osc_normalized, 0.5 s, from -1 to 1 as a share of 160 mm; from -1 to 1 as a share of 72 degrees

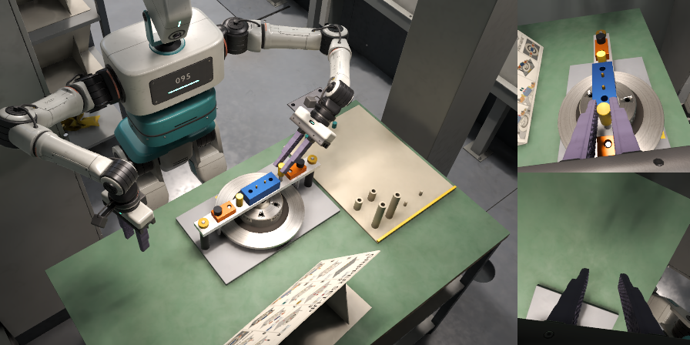R 484 -331 214, 0 0 -100, -96 -28 0, 45. L 479 123 196, 7 -76 -65, -100 -9 -1, 18. Base. Camera 1218 -507 1414, -49 37 -79, 56 83 3

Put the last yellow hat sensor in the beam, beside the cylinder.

[0.000, 0.000, 0.000, 0.000, 0.000, 0.000, 0.30, 0.002, 0.000, -0.190, 0.000, 0.000, 0.000, 0.48, 0.000, 0.000, 0.000]
